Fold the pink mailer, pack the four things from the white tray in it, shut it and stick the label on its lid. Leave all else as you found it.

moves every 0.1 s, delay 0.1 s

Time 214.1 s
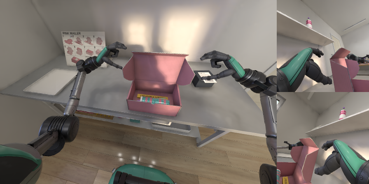C546 R576566341419546536472415545073t515503625i523591625m506591625r490541566l478539560e597591241 L477562369595530495471588463089t515505624i524401625m506401625r490460566l478461559e426588285 E510538

R502516452498507472500t500511500i500488500m500488500
R490514462494507474500t500510500i500488500m500488500
R473512475489507476500t500509500i500488500m500488500
R460509485486507478500t500509500i500495500m500495500
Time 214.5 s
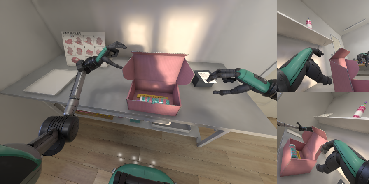C546 R578574322448575541446434552045t515516625i523576626m506576625r490541566l478539560e606589218 L477562369595530495471588463089t515505624i524401625m506401625r490460566l478461559e426588285 E510538

R450508492483508481500t500508500i500495500m500495500
R446508497482510485500t501503499i500496499m500497499r500500499
R447509501483514489500i500499500m500499500e511480540
R449510503484519492500t500502500i500499500m500499500e494501551
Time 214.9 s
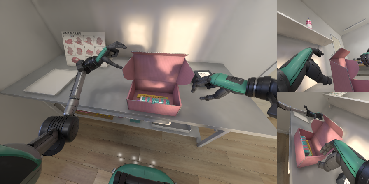C546 R560579317476594525439465571028t515525625i523568625m506568625r490541566l478539560e616575218 L477562369595530495471588463089t515505624i524401625m506401625r490460566l478461559e426588285 E510538

R451510505485524495500t500510498i500496499m500496499r500500499l501501499e478516557
R453511507487527498500t500499500i500499500m500499500r500499500l501500499e468521557
R457512507490528500500t500499500m500501500r500500501l501500500e462522550
R462514505492529501500r500500501l500500501
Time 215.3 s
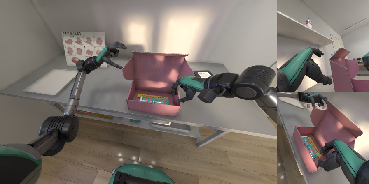C546 R541584318489599509464487592020t515530623i523565625m506565625r490540565l479539559e609579240 L477562369595530495471588463089t515505624i524401625m506401625r490460566l478461559e426588285 E510538

R469516503496529503500m500501500
R475518501499526503500
R483520499500521503500
R490522499501515503500
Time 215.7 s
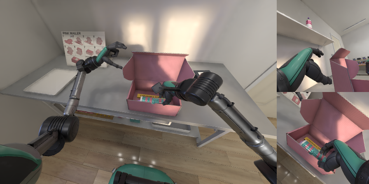C546 R526592319489599507507494600025t515526624i523566625m506567625r490540566l479539560e592589253 L477562369595530495471588463089t515505624i524401625m506401625r490460566l478461559e426588285 E510538

R495524499501509502500
R498521500t500503500i500496500m500497500
R500512500t500504500i500495500m500496500
Ri500495500m500496500
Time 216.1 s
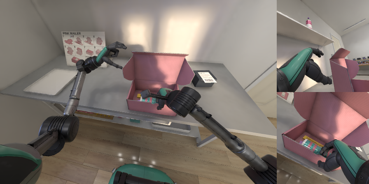C546 R524600319487599509518493598024t515527624i524566625m506566625r490540566l479539560e591591250 L477562369595530495471588463089t515505624i524401625m506401625r490460566l478461559e426588285 E510538

Rt500503500i500495500m500495500
Rt500503500i500495500m500495500
Ri500495500m500495500
Rt500503500i500495500m500495500
